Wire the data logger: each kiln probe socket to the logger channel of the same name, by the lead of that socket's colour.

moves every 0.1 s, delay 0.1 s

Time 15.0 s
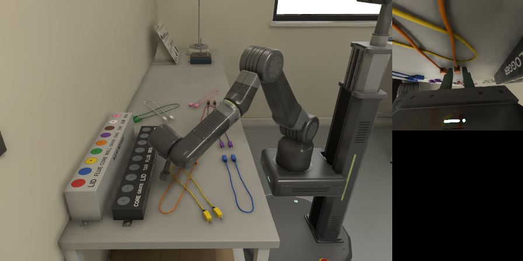C528 R489644461521570568405500530022e547561463

hold
R501498501
R501490501498500501500
R500481500497500501500
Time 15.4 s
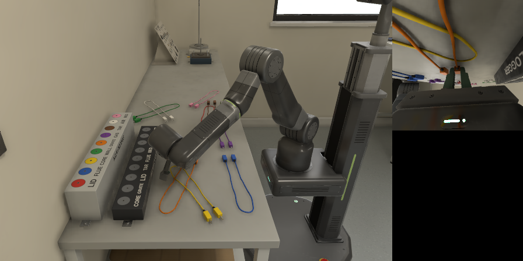C528 R489644461521570568405500530013e547561463

R500477500496500501500
R501479500497500501500
R501486501
hold
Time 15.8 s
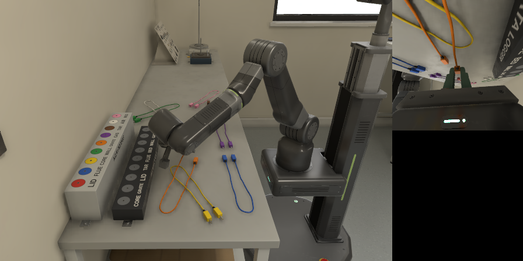C528 R489635461520574564405500530013e550557466

hold
hold
R500497498498502502500
R499495495496504504500
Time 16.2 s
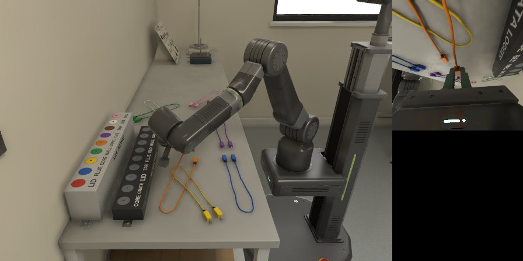C528 R489635461520574564405500531013e550556467

R497492490494506508500
R494490486492508511500
R493488484491509512500
R493487483490509513500
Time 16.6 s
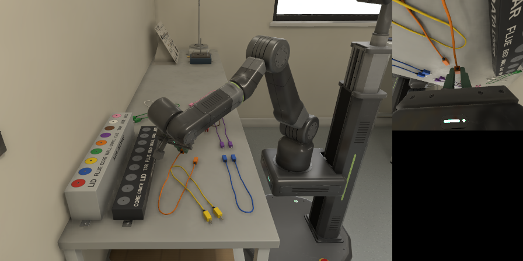C528 R487631456516582555409491541013e552554468

R493487482490510513500
R493486482490510513500
R492488482490510513500
R492488482490510514500
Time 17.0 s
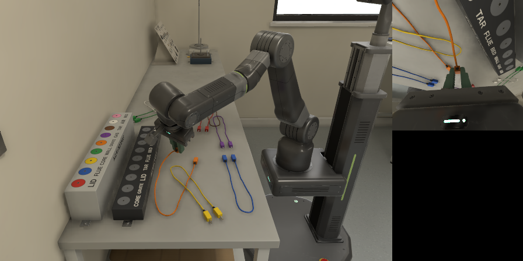C528 R483626448507591541419481555013e555551470

R492490482490510514500
R491492480490509513500
R490494479490509513500
R490496479490510513500
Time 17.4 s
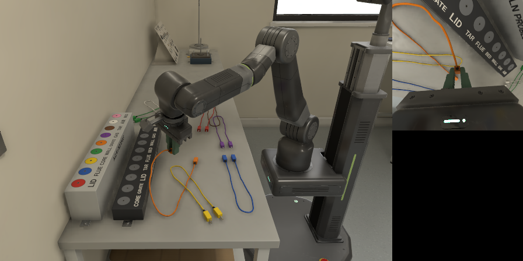C528 R479622439493596527432475569013e559548472

R491496479490510513500
R490496479490510513500
R490496479490510513500
R490496479490510514500
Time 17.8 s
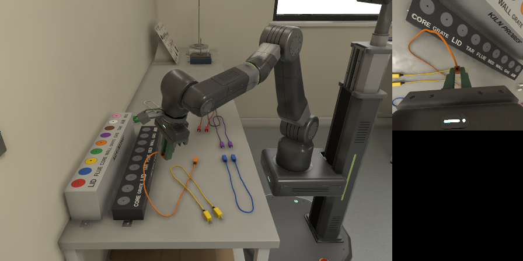C528 R474621430477596515449475582013e562547472

R490495479490509514500
R490495480490509513500
R490495480490510513500
R490495480490510513500
